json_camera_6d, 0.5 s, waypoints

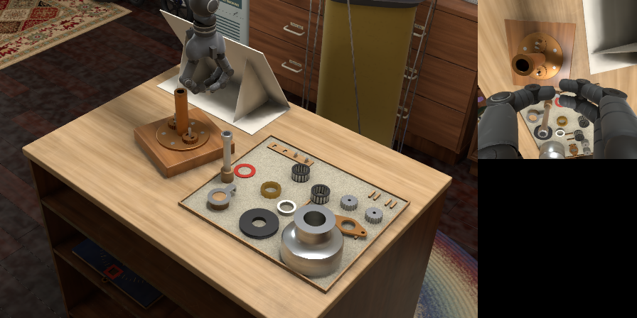R -89 -192 1810, -1 78 62, 85 -32 42, 5, tips 0 -15 158, 15 12 159, -15 13 160. Base. Camera 1175, 0 -78 -62
{"arm": {"position": [-0.089, -0.192, 1.810], "rotation": [-0.525, -0.531, 0.665, 0.851, -0.322, 0.416], "gripper": 0.005, "thumb": [0.000, -0.015, 0.158], "index": [0.015, 0.012, 0.159], "middle": [-0.015, 0.013, 0.160]}, "base": [0.000, 0.000, 0.000]}

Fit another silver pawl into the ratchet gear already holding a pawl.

{"arm": {"position": [-0.178, -0.206, 1.860], "rotation": [-0.409, -0.574, 0.709, 0.912, -0.248, 0.325], "gripper": 0.001, "thumb": [0.000, -0.013, 0.157], "index": [0.015, 0.012, 0.159], "middle": [-0.015, 0.010, 0.159]}, "base": [0.000, 0.000, 0.000]}
